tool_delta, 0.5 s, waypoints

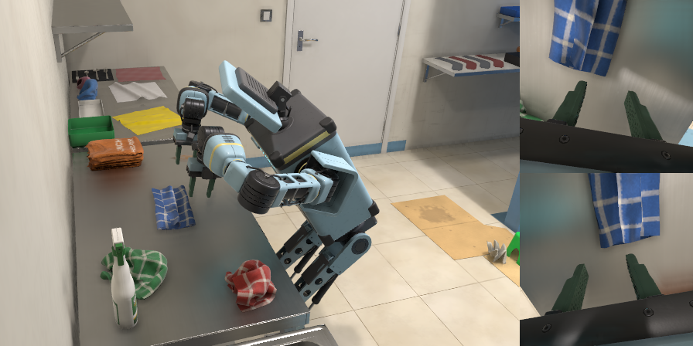R -247 864 1738, -16 99 -4, -93 -17 -32, 50. L -170 865 1504, -19 98 -1, 93 18 31, 50. Base. Camera 1887, 2 46 89, 100 -3 0

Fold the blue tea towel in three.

R506518514504502500458 L507480513496503499450 B500500500
